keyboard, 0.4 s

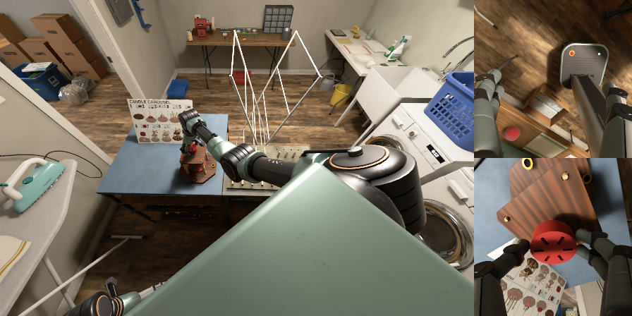R -245 673 535, -21 97 12, -52 0 -86, 59, tips 0 -39 145, 12 37 146, -12 37 147. L -308 673 -92, -4 100 -2, 81 4 59, 126, tips 0 75 145, 12 -74 147, -12 -74 147. Base. Camera 1684, 0 82 57, 100 0 0

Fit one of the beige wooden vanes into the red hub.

R> r1 z8 thumb 0 -1 0 index 0 1 0 middle 0 1 0
